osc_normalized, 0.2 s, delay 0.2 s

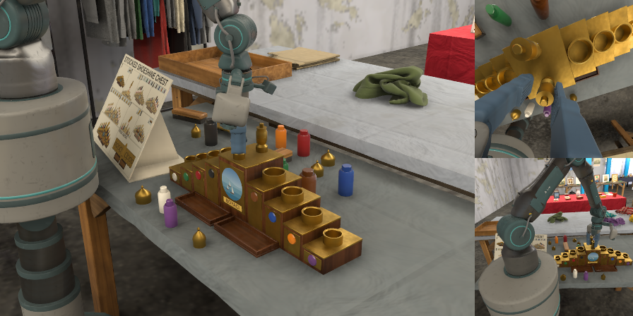R 427 -352 901, -1 1 -100, -44 -90 0, 37. Base. Camera -51 -1373 1340, 39 84 -38, 90 -43 -3

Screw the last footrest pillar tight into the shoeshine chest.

[-0.004, -0.010, 0.121, 0.000, 0.000, 0.000, 0.18, 0.000, 0.000, 0.000]
